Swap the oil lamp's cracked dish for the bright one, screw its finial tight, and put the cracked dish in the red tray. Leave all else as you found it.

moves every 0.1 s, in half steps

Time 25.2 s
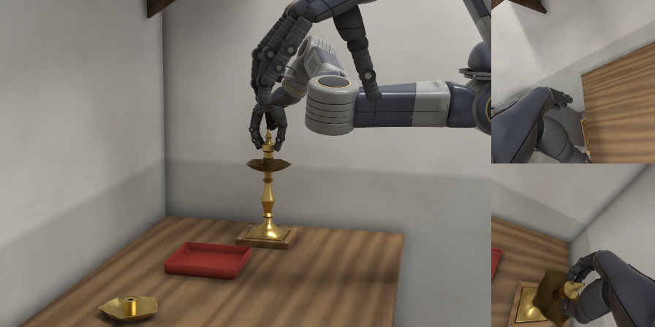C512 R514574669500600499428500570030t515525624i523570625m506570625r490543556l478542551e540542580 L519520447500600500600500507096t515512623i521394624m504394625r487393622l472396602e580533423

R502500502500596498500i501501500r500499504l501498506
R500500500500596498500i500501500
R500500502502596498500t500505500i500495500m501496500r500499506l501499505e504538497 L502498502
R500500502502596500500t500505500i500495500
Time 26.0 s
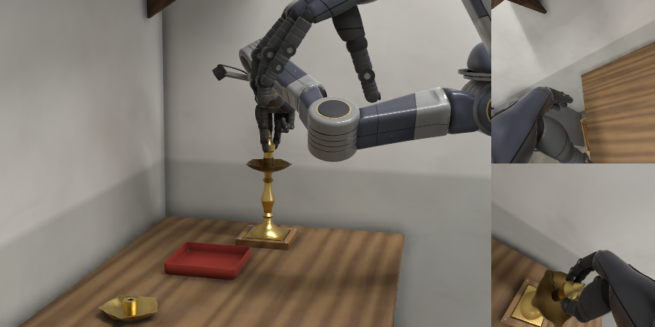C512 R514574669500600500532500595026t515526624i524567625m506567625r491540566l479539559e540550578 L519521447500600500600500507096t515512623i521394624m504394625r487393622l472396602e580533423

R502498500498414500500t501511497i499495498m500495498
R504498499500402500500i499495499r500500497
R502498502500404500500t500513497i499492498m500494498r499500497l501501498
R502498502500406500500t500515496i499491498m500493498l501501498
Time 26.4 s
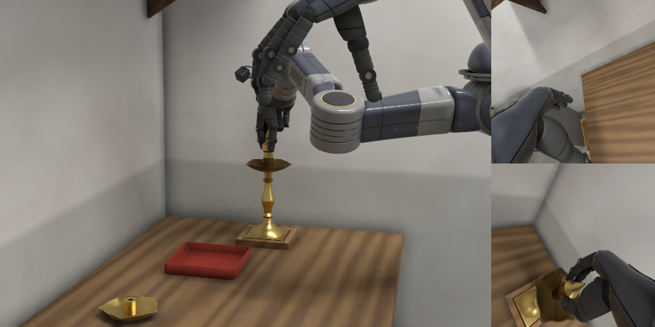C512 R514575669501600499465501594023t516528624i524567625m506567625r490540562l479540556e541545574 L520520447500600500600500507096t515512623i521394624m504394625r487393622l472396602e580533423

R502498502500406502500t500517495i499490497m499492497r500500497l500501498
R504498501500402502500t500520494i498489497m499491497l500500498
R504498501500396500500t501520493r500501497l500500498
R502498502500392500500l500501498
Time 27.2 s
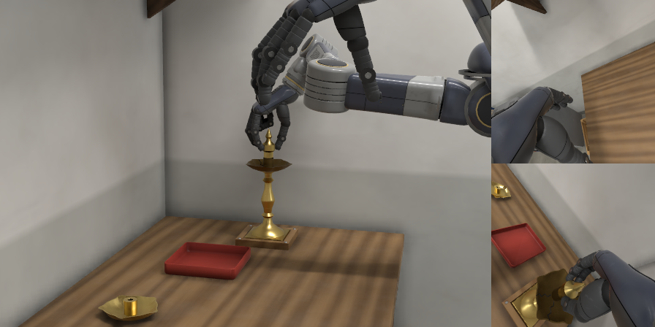C512 R514574669500600500401500485024t517528624i524567625m505566625r490541557l478541552e541534603 L519520448500600500600500507096t515512623i521394624m504394625r487393622l472396602e580533423

R502498498500564500500t499498500i500503500m500503500e492506441
R502500498500598500500t499498500i500503500m500503500
R504500497500608500500t500498500i500502500m500502500e497528399
R504498497502606498500
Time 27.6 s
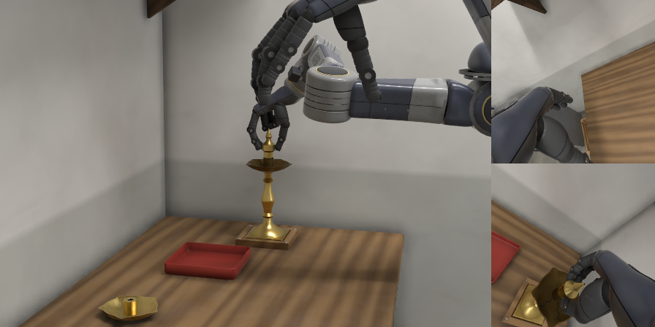C512 R514575669500600499411500546030t516525624i524570625m506570625r490540559l478540553e539537586 L519520447500600500600500507096t515512623i521394624m504394625r487393622l472396602e580533423

R502498500502600500500t500498500r500500503l501499502e509530421 Le500500500
R500500502502596500500r500500504l501499504
R500500502500596500500m501501500r500499503e508536462
R500500500502596498500t499503500i500497500m501498500r500500505l500500504
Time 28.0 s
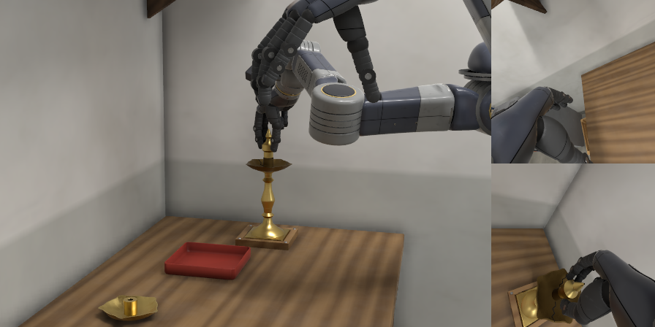C512 R514574669499600499466501594032t516523624i524570625m506570625r490540562l479539556e541544573 L519521447500600500600500508096t515512623i521394624m504394625r487393622l472396602e580533423

R500498502502596498500t499504500i500495500m501496500l500500503
R500498502502596500500t500504500i500495500
R503500504500572500500t500504500i499500500m500501500
R504500501500536500500t500501500i500499500m500499500e497498519
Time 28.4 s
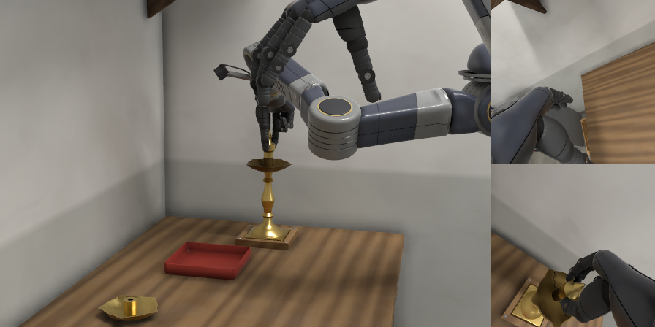C512 R514574669500600500531500595026t515526624i524567626m507568625r490540566l479539559e540550578 L519520447500600500600500507096t515512623i521394624m504394625r487393622l472396602e580533423

R504498499500482500500t501510498i499495499m499495499r500500498l500500499
R504500499498430500500t502518494i499490497m499491497r500500497l500500497
R504500499498406500500t502522493i498488496m499490496l501500497e504474467
R504498501500402500500r500500497
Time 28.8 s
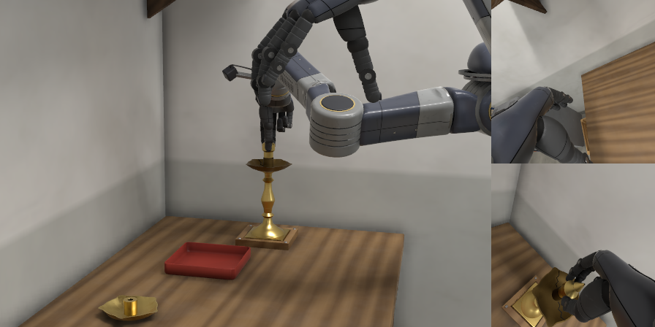C512 R514574669500600499502501600023t516529624i524566625m506566625r490540564l479539557e541547574 L519521447500600500600500508096t515512623i521394624m504394625r487393622l472396602e580533423

R504498501502404500500i498487497m500490497r500500497l501501498
R504498501502406502500l500500498e494468525
R504498501500404502500t500521494r500500497l500500498
R502500502500398500500t500521493i499487496l500500498
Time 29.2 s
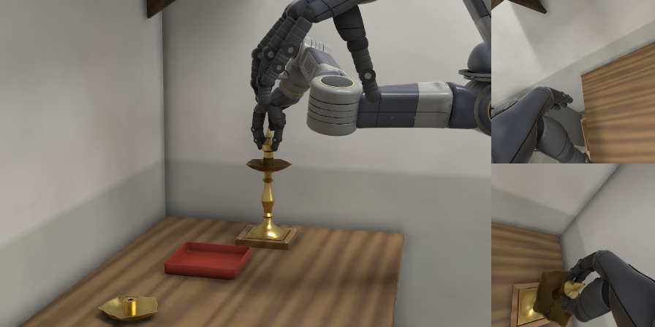C512 R514574669500600500428500570022t516529624i523566626m506566625r491540560l479539555e540539579 L519520447500600500600500507096t515512623i521394624m504394625r487393622l472396602e580533423

R502500502500394500500m500490496r500501497l500501498e497456588
R502500502498390500500
R502498502498396502500
R504498501498436502500t500521493r499501499l500501498
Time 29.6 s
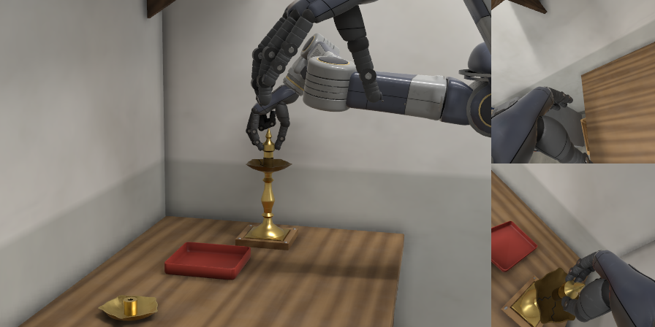C512 R514574669501600500400501498022t515529624i524565625m506566625r491541557l479540553e540532599 L520520447500600500600500507096t515512623i521394624m504394625r487393622l472396602e580533423

hold
R504498499500496500500
Rr500501499
Rt500516495i498491497m500492497
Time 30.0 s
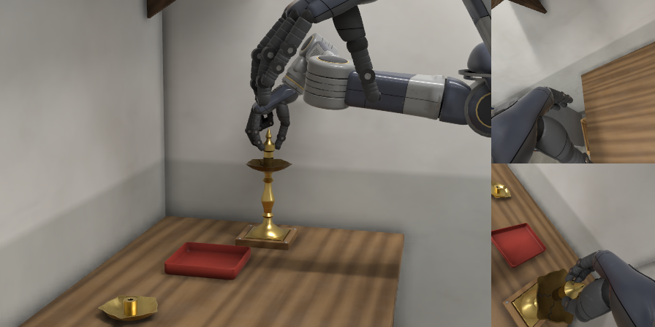C512 R514574669500600500401500488022t514529624i524565625m506566625r490541557l478541551e541532602 L519521447500600500600500507096t515512623i521394624m504394625r487393622l472396602e580533423

R502498502500496500500t500505499i499497499m500497499
R502498502500498500500t500499500i500501500m500501500r500499501
R502500500500538500500t500498500i500502500m500502500e495496460
R502500500500584500500t500497500i500503500m500503500
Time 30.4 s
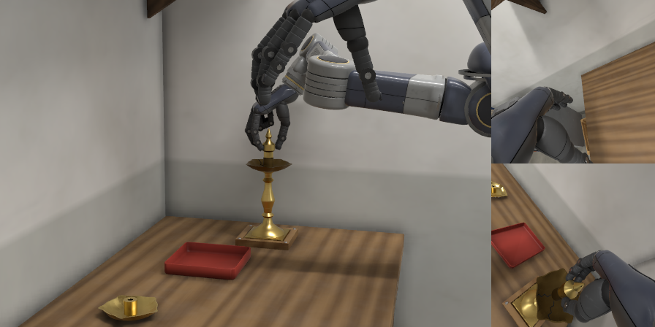C512 R514574669501600500400501498026t515527624i524568626m506568625r490541557l478541551e540532599 L520520448500600500600500507096t515512623i521394624m504394625r487393622l472396602e580533423

R502498498500606500500t500497500i500503500m500503500
R502498498500608500500m500502500e499534403
R502498498502602500500t500498500r500500501l500499501
R502498500502598500500r500499504l500499503e508532430 Le500500500
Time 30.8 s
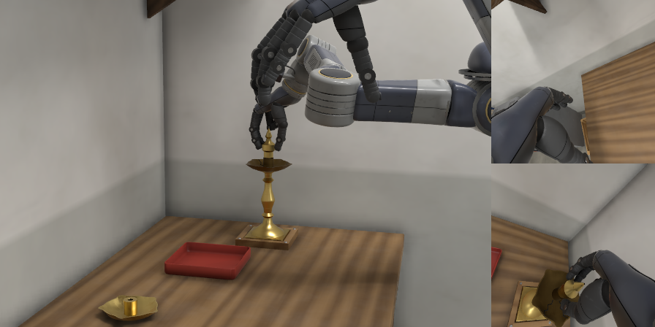C512 R514574669500600499429501570032t515524624i524571626m506570625r490541557l478541551e540538579 L519521447500600500600500507096t515512623i521394624m504394625r487393622l472396602e580533423

R500500500502594500500l501498506
R498500500502594500500i499500500r500501505
R500500500500596500500t500505500i499494500m500495500r500500506l501499506
R500500500500596500500e497528521
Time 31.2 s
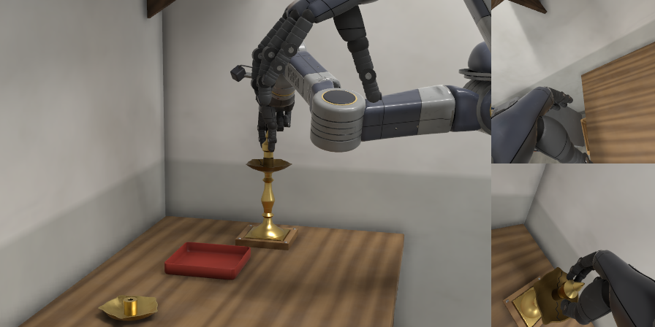C512 R514574669500600499493501600030t515524624i524569626m506569625r490541563l479539558e541547573 L519521447500600500600500507096t515512623i521394624m504394625r487393622l472396602e580533423

R500500502502588500500i500494500m500495500l500500502
R502500502500556500500t500504500i500500499m500501500
R504500501500512500500t501506499i499496499m500497499
R504498499498456500500t502515496i499492498m500493497r500500497l500500498e503492479
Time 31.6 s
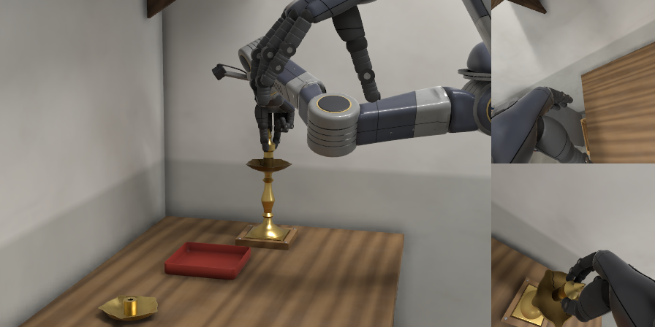C512 R514574669500600500533500594025t514527625i524567625m506568625r490540566l479539560e540549578 L519520447500600500600500507096t515512623i521394624m504394625r487393622l472396602e580533423

R504498499498418500500t503522493i498487497m500488496l501500497
R504498499500406502500r500500497e505468469
R502498502500406502500t501522493i498486496m499489496r500500497l501501497
R502498500500408500500r500500497e496460515
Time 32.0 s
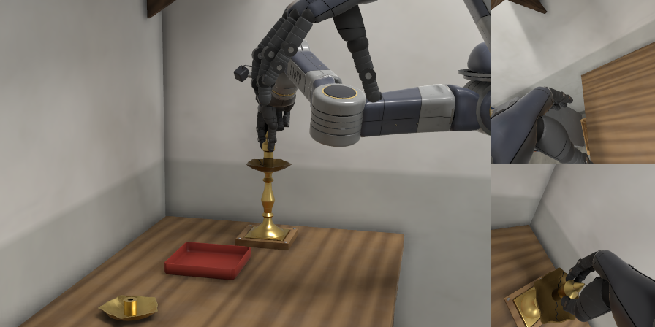C512 R514574669500600499468501595022t516529624i524566626m506566625r490540562l479539556e541542573 L520520447500600500600500507096t515512623i521394624m504394625r487393622l472396602e580533423

R504498499500408500500i498487496r500500497l500500498
R504498501500402502500r500500497l500500498
R504498501500396502500
R502498502500392502500r500501498l500501498
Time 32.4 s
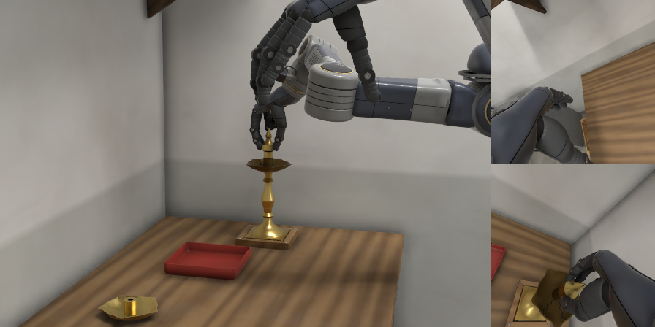C512 R514574669501600500418501558022t516529624i524566626m505566625r490540559l479540554e540534584 L519520447500600500600500507096t515512623i521394624m504394625r487393622l472396602e580533423

R502498502498390500500e504474607
R502498502498406502500t500514496i499492498m500494498
R504498501498444502500t500502500i500499500m500499500r500499501l500499501
R504498499500494502500t500499500i500501500m500501500e501498508
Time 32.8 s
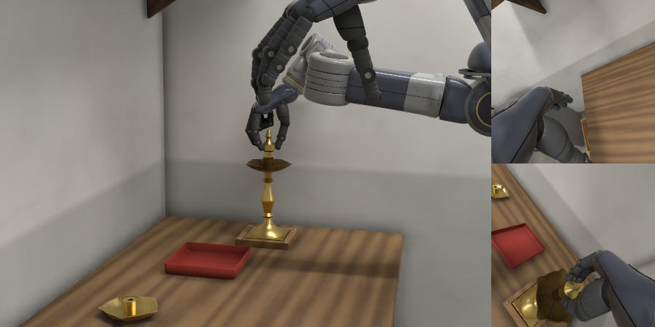C512 R514574669500600500401500489023t516528624i524566626m505566625r491541558l479540552e541530602 L520520448500600500600500507096t515512623i521394624m504394625r487393622l472396602e580533423

R502498500500552500500t500498500i500502500m500502500e494502452
R502500498500592500500t500497500i500503500m500503500e491514412
R502500498500606500500t500497500i500503500m500504500
R502498498500606500500i500503500m500502500e502534404
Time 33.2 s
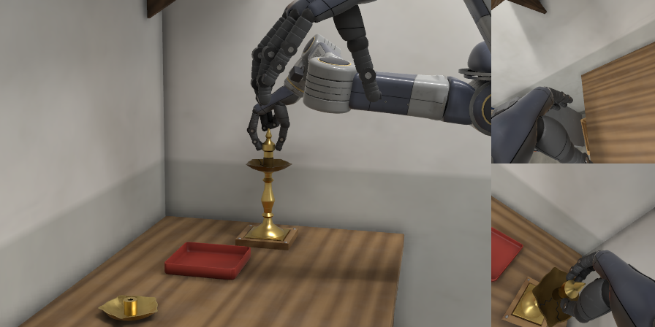C512 R514574669501600499406501533029t516525625i524569626m505569625r491540559l479539553e540533586 L520520447500600500600500507096t515512623i521394624m504394625r487393622l472396602e580533423

R500498500502602500500t500498500r500500503l500500502e508528415
R500498502502596500500m501500500
R500498500502592500500t500499500i500500499r500500503l500501504e505546461
R500498500502592500500t500502500i500497500m501499500r499501505l501499504
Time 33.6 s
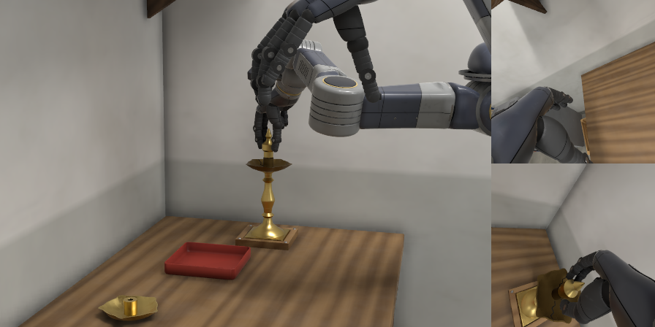C512 R514574669500600499462501593033t515523625i524571626m506571625r491540562l478539556e541541573 L519520447500600500600500507096t515512623i521394624m504394625r487393622l472396602e580533423

R500498502502594500500t500506500i500494500m500495500l501500504
R500500502500596500500e495528529
R500500502500582500500t499505500i500498500m500495500r500500501l500500501
R502500502500548500500t500504499i499496499m500498499
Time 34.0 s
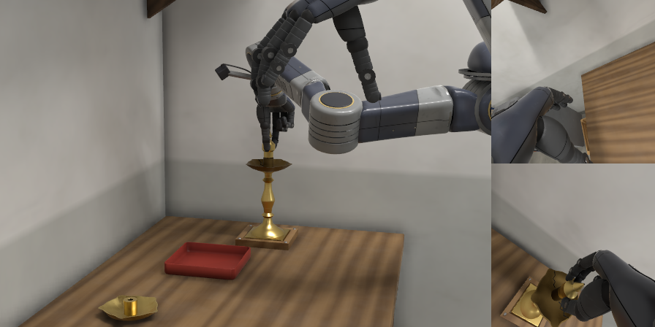C512 R514574669500600500529500596025t515527625i524567626m506567626r490540566l479539560e540547577 L519521447500600500600500507096t515512623i521394624m504394625r487393622l472396602e580533423

R502500502500500500500t502513496i499492498m500494497r500500498l500500498
R502500500498446502500t504521493i498489497m499491496r500500497e505492471
R504498499498414502500t504523492i498489496m499490496r500500497l501500497
R504498499500406500500t503523492i498488496m500490496r500500497l501501497e504464475
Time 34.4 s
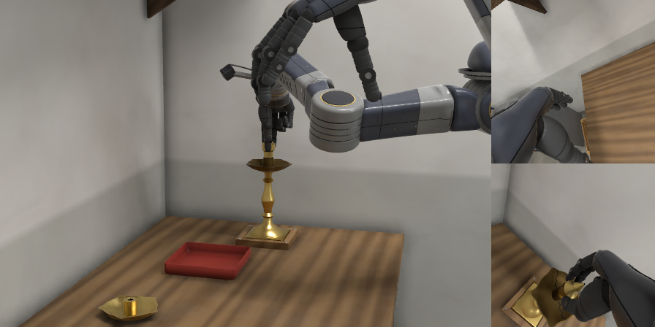C512 R514574669500600499500501600022t516529624i524566626m506566625r490540563l479539558e541546573 L520520447500600500600500507096t515512623i521394624m504394625r487393622l472396602e580533423

R502498502502408500500t501522493i498487496r500500497
R502498502500410502500r500500497l500500498
R502498502500410502500r500500497l500500498
R502498502500406500500
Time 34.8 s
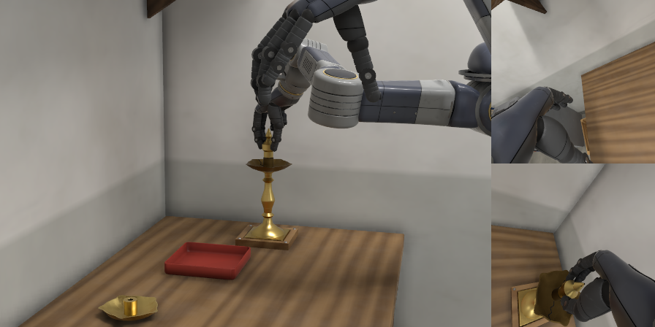C512 R514574669500600500436500577022t516529624i524566625m506566625r490540560l479540555e541535576 L520520447500600500600500507096t515512623i521394624m504394625r487393622l472396602e580533423

R502498500500398500500t500522493r500501497l500501498
R502498500500392500500
R502498502500390500500
R502498502500410502500t501513496i499493498m500494498e509486588
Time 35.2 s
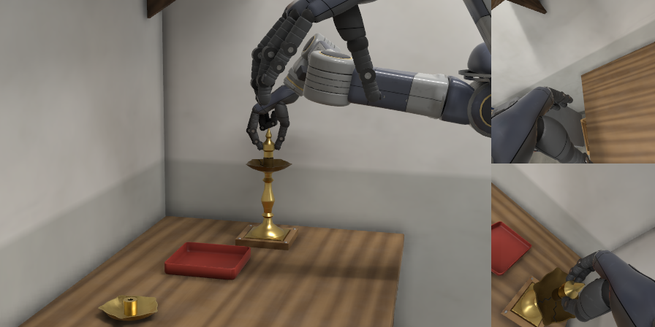C512 R514574669501600500402501518022t515529624i523566625m506566625r490541557l478541553e541529596 L519520447500600500600500507096t515512623i521394624m504394625r487393622l472396602e580533423

R504498499500450502500t500501500i500499500m500499500r500500501l500500501
R504498499500502500500t500499500i500502500m500502500
R502498498500558500500t500498500i500503500m500503500
R502498498500596500500t500497500i500504500m500504500e492510406
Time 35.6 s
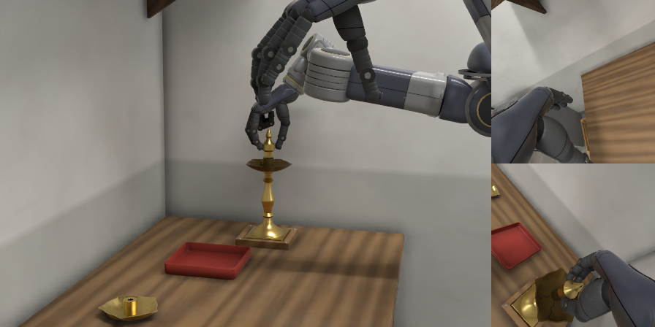C512 R514574669500600500400500505027t515526625i524568625m506568625r490541558l478541553e541529597 L519520448500600500600500508096t515512623i521394624m504394625r487393622l472396602e580533423

R504498497500608500500
R504498497500606500500i500501500m500501500
R502500500502602500500t500498500r500500502l501499502e505544422
R500500502502598500500r500500504l501498503
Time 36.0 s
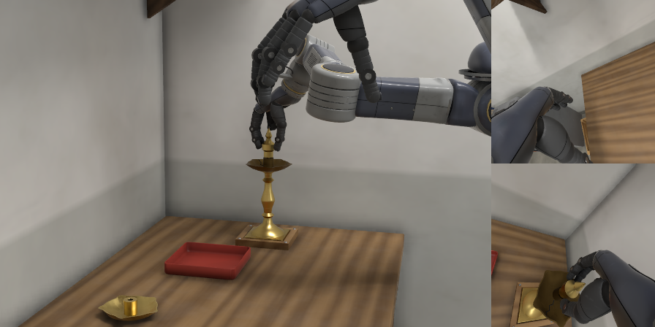C512 R514574669500600499434501575032t516524625i524571626m506570625r490541559l478540554e540535577 L519520447500600500600500507096t515512623i521394624m504394625r487393622l472396602e580533423

R500498502502594500500
R500498502502592500500t500502500i500498500m500499500r500500506l500499504
R502500502502592498500t500506500i500494500m500495500
R502500502500596498500e495524529
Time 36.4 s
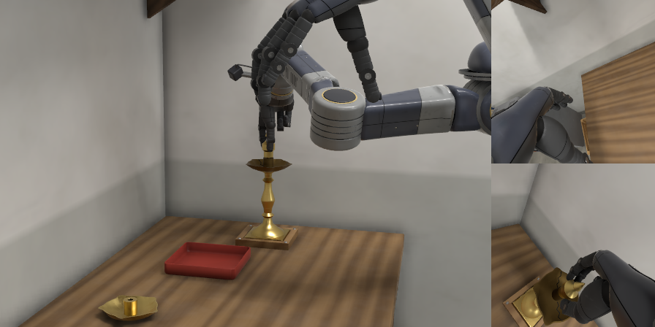C512 R514574669500600500498500600029t516525625i524569626m506569625r490540565l479539559e541546573 L519521447500600500600500507096t515512623i521394624m504394625r487393622l472396602e580533423

R503498504502576500500t499505500i500499500m500498500
R502498502502536502500t500504499i499497499m500498499
R504498501500510500500t502513496i499493498m500495498r500500497l500501499
Rt504521493i499489497m500491496l501500497
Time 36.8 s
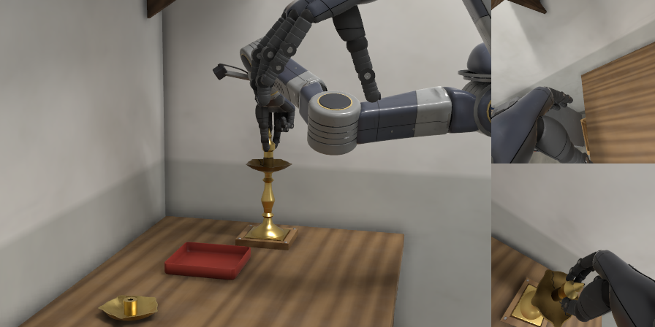C512 R514574669500600500533499594024t514528624i524567625m506567625r490541566l478539559e540548577 L519520447500600500600500507096t515512623i521394624m504394625r487393622l472396602e580533423

Rt503523492i498488496m499490496r500500497l501501497
R502498502500502502500i498488497m499490497r500500497
R502498502500506502500t503522493r500500497l501501498
R502498500498484500500r500500497l500500498
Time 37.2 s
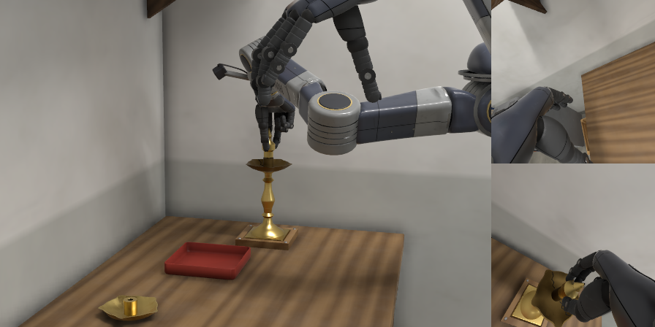C512 R514574669500600501535500594022t514529624i524566626m506566625r490541561l479540556e540548578 L519520447500600500600500507096t515512623i521394624m504394625r487393622l472396602e580533423

R502498500498442500500r500500497l500500498e505490471
R502498500498414500500
R502498500500408500500i498488496r500501497l500501498e502460477
R502498500500408500500
